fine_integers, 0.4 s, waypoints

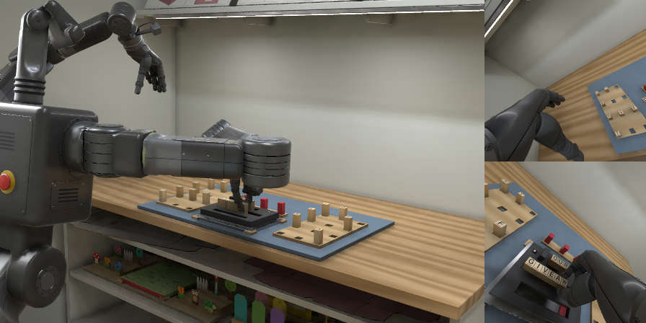R 466 -328 60, 2 -2 -100, 97 -24 2, 4, tips 15 33 124, 16 59 125, 7 45 62, -10 42 56, -22 42 51. L 514 18 345, 0 0 -100, -100 0 0, 96, tips 15 12 123, 21 -106 124, 4 -106 125, -13 -107 122, -28 -104 102. Base. Camera -835 -1013 466, 87 46 -19, 47 -88 2
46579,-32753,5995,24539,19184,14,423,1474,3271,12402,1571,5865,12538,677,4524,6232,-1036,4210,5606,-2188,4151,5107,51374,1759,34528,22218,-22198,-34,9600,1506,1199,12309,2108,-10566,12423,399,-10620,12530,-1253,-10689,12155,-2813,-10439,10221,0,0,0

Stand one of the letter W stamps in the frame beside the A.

46574,-32736,6070,24547,19179,8,678,1456,3054,12408,1560,6081,12557,674,4523,6218,-1058,4228,5597,-2126,4105,5133,51386,1712,34517,22223,-22205,-42,9600,1506,1198,12309,2108,-10566,12423,399,-10620,12530,-1253,-10689,12155,-2813,-10439,10221,1,-5,-3
